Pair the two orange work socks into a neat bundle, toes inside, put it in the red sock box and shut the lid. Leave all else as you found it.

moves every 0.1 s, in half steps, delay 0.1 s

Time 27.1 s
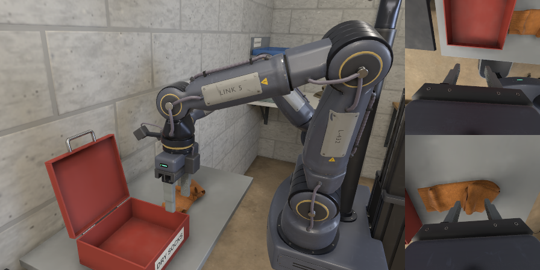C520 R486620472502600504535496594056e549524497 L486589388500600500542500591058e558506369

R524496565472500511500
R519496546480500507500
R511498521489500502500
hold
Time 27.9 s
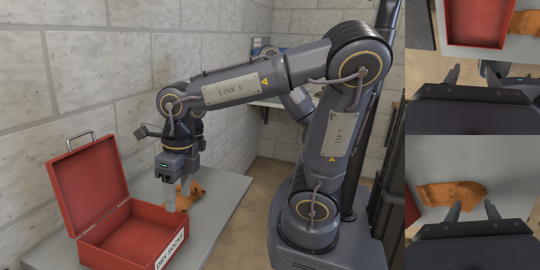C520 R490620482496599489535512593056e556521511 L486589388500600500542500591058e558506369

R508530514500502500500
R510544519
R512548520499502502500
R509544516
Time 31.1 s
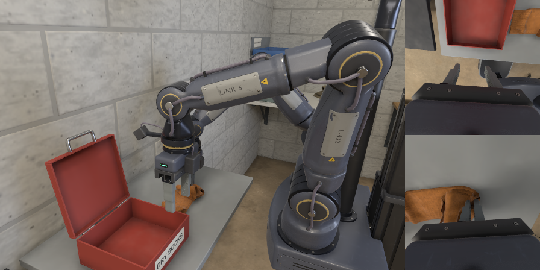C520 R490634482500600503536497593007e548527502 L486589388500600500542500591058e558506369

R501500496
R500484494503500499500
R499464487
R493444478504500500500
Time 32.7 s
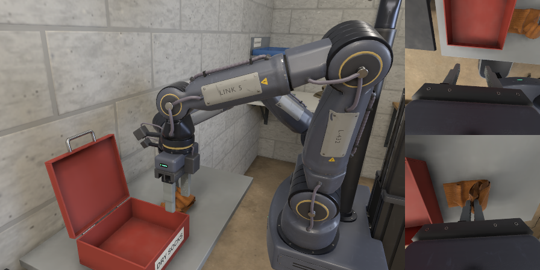C520 R477620449507598518536481591007e540536474 L486589388500600500542500591058e558506369

R493542480502500501513
R495538490502500501500
R498532493502500501529
R498516493
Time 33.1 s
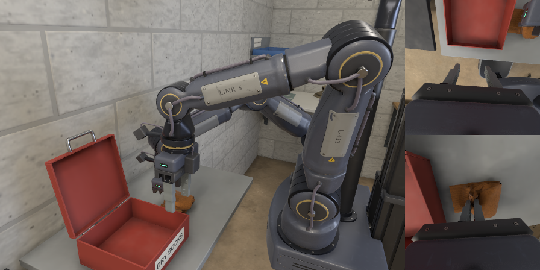C520 R476630444508598520535479591008e536545468 L486589388500600500542500591058e558506369

R499498491
R501488492
R500484494497500501500
R500470494493500502500
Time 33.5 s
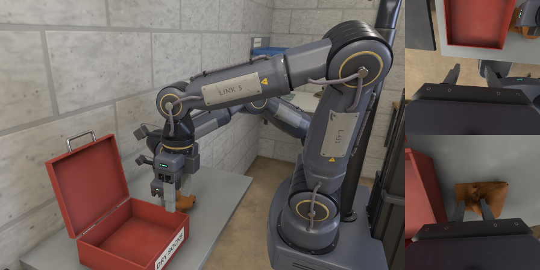C520 R475629443507598520536479591036e536546467 L486589388500600500542500591058e558506369

R501454496490500505505 L502500505
R514448509490500505500 L502506522
R529450526490500505509 L501514543497500501500
R549460551490502503500e539428566 L500522568497498503500
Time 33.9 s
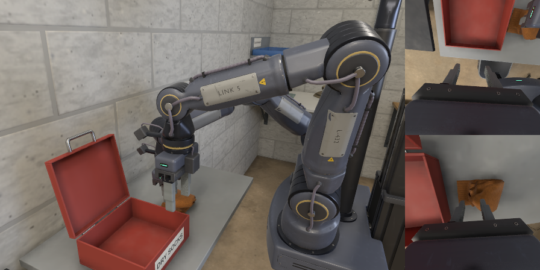C520 R477619444504599513536486592039e540537473 L485591392500600499542501591058e556506370

R565468570492504503509e549424579 L497530591495498502500
R572474581495504502500e556428577 L497534602495498502500
R573474577496502500503 L497536604495498502500
R573474577496502500500 L497534602497496503500
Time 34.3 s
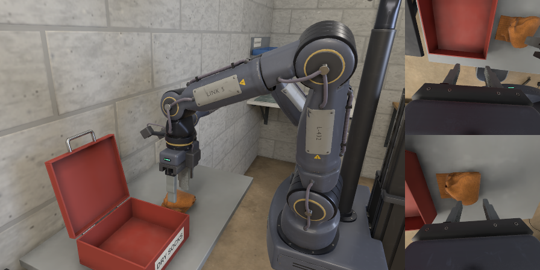C520 R491614459503600508538492592051e552522488 L484598411499600495540505591058e546506376

R575474578496502500504 L497534604497498503500
R576472582495502502500 L498536606495498502500
R573474579495502502503 L497534604494498504500
R573474579496502500500 L497534604496498505500
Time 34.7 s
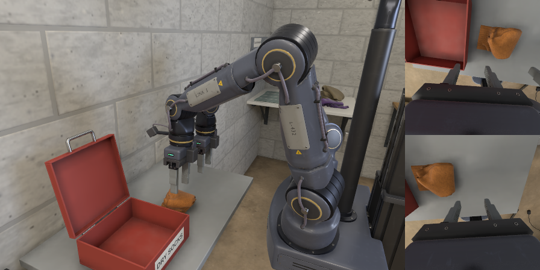C520 R506608475501600504539496592058e568512501 L483605432497600491538509592058e533508389

R574474580496504500500 L496536606497498503500
R571474577 L497536602497498503500
R565476570497502501500 L497532593497498503500
R551482552497502501500 L498524572497498503500
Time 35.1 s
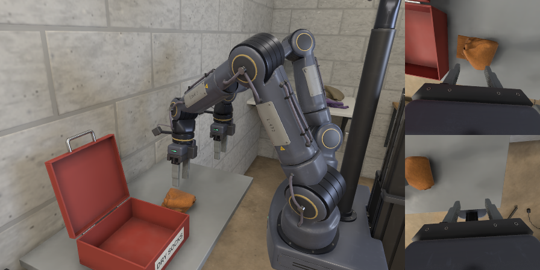C520 R520603491500600501541499591058e585507511 L483613453495599488537513592058e524513406

R537486538 L500516551
R519492518 L499508525
R509496505
hold
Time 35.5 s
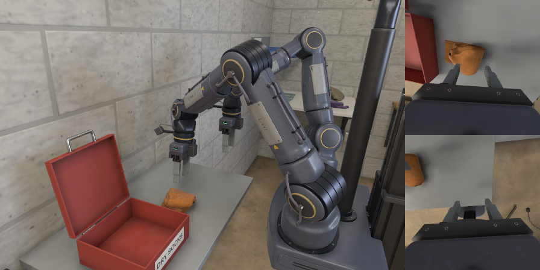C520 R525602496499600500542500591058e592506513 L482615460495599487536514592058e522515413

hold
L503498499
hold
R499500497
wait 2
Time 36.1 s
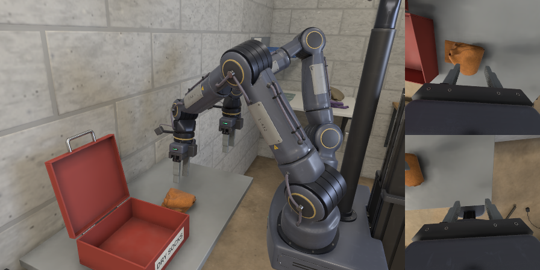C520 R524602496500600501542500591058e591506513 L482615460495599487536514592058e522515413

hold
L504520500497498501500
L507542498492498503500
L509558499490500503500
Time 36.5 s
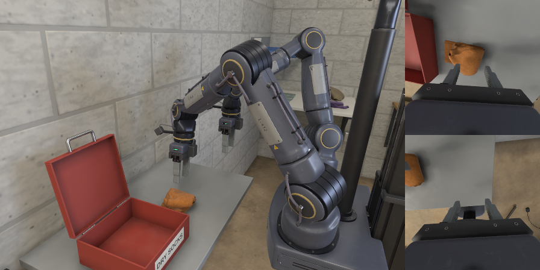C520 R524602496500600501542500591058e591506513 L483618460495599486535515592058e521516415

L507558498490500503500
L504552500
L504544500497500501485
L503538499
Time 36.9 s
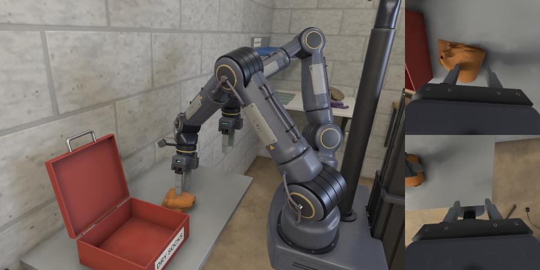C520 R524602496500600501542500591058e591506513 L484629460493598480535521591058e518520422

L501534498502500501471
L500520494
L498508489502500501460
L498502489503500499468
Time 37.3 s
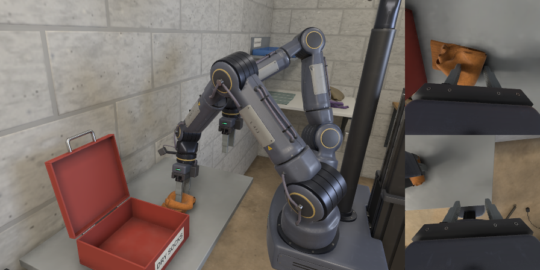C520 R524602496500600501542500591058e591506513 L483634460493598480535521591047e517522424

L498504489503500499490
L498506489503500499490
L498506484503500499491
L496504481503498499490
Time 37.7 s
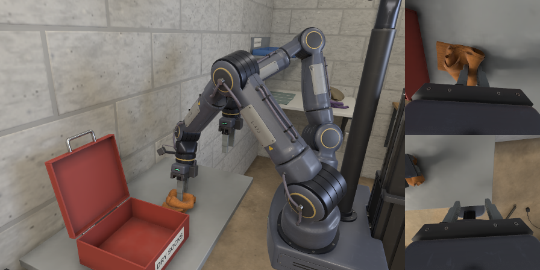C520 R524602496500600501542500591058e591506513 L483633458493598481535520591023e517521421

L496502483503500499490
L498504489501500498490
L501506492500500500491
L502506494500500500491
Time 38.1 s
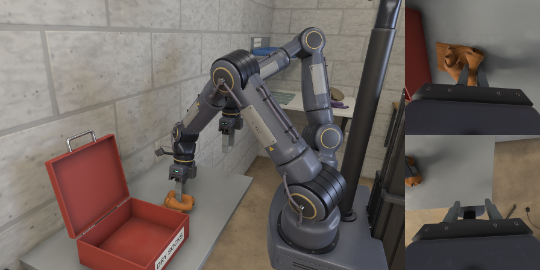C520 R524602496500600501542500591058e591506513 L482633456493598482535519592017e517521420

L502502494500500500491
L500484494503500499500
L498464493505500498493
L499438491508500497493
